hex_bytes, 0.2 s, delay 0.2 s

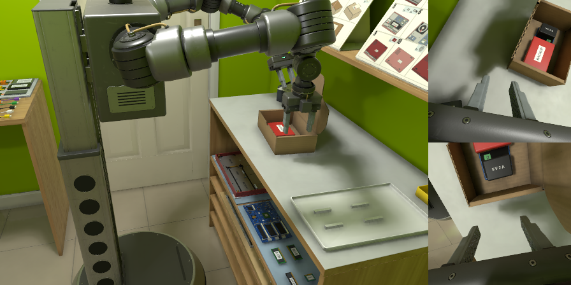R 278 514 1011, 0 100 1, 99 -1 16, 69. L 313 490 1364, 29 81 -51, -92 8 -39, 35. Base. Camera 633, 1 49 87, 100 -1 0

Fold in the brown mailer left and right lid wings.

817A3470773AA389667AD800800800800800800AFA800800800
